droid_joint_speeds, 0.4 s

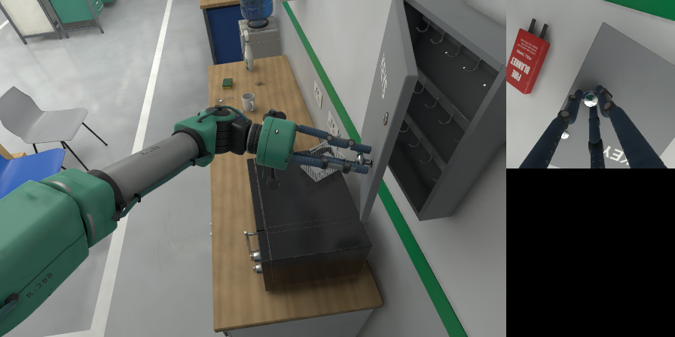R joints -59 -7 50 70 -86 78 41, 650 470 1594, 92 -36 -13, 1 36 -93, 33. Torso joints 292. Camera 437 89 2034, 1 68 -74, 99 -11 -9

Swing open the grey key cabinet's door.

[-0.14, 0.24, -0.09, -0.21, 0.17, 0.45, -0.01, 0.86, 0.000]
